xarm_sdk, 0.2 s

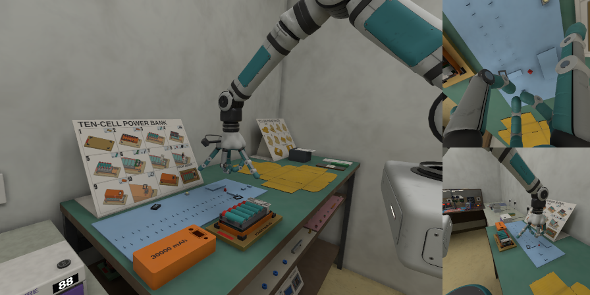R 599 -136 88, -3 -3 -100, 8 -100 2, 14, tips 0 -15 132, 109 -35 133, 9 12 132, -9 12 132, -111 -36 131. Base. Camera 221 526 305, 53 -83 -16, -84 -54 3
arm.set_servo_cartesian([599.3, -135.5, 88.3, 178.6, 1.9, 4.6])
arm.set_gripper_position(73)
arm.move_thumb(0.0, -15.2, 132.1)
arm.move_index(108.7, -35.1, 133.0)
arm.move_middle(8.7, 11.5, 132.1)
arm.move_ring(-8.6, 11.9, 131.9)
arm.move_little(-110.7, -36.0, 131.2)
base.move(0.0, 0.0, 0.0)

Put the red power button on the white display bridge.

arm.set_servo_cartesian([611.1, -142.7, 84.4, 178.4, 1.2, 10.6])
arm.set_gripper_position(78)
arm.move_index(112.9, -36.3, 128.8)
arm.move_middle(9.2, 12.0, 132.5)
arm.move_ring(-9.3, 12.6, 132.9)
arm.move_little(-113.2, -36.5, 128.6)
